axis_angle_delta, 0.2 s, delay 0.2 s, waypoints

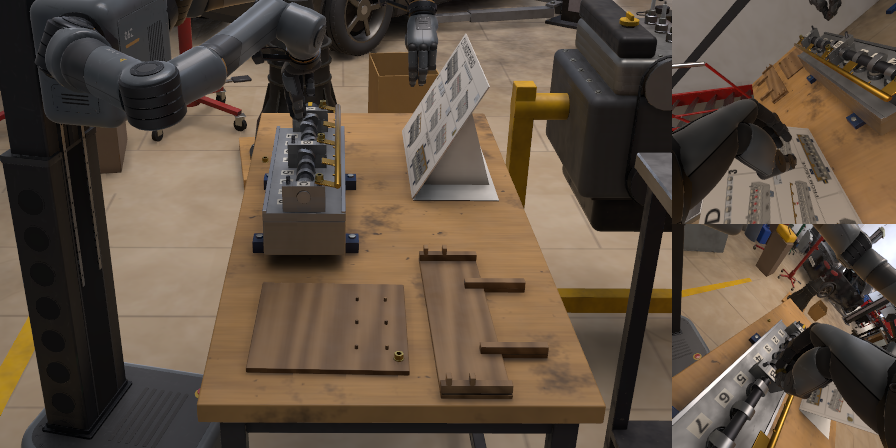R 436 21 245, 8 2 -100, -39 92 -1, 3, tips 16 38 122, 25 58 123, 6 57 124, -14 43 56. L 620 340 235, 1 0 -100, -27 96 0, 20, tips 17 -29 123, 25 -65 125, 6 -65 124, -13 -40 67. Base. Camera 927 -1641 865, -22 87 -45, 97 24 0

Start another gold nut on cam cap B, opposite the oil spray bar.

right position: -2.2 2.8 -3.5; rotation: 0.30 0.13 0.95 11.1; gripper: 0.0; thumb: 0.2 1.6 -0.6; index: -0.1 -1.1 -0.4; middle: 0.0 -1.1 -0.6; ring: 0.0 0.0 0.0
left position: 0.1 0.0 0.0; rotation: -0.30 0.16 -0.94 0.3; gripper: 2.0; thumb: 0.0 0.0 0.0; index: 0.0 0.1 -0.1; middle: 0.0 0.1 0.0; ring: 0.0 0.0 -0.1
base: 0.0 0.0 0.0
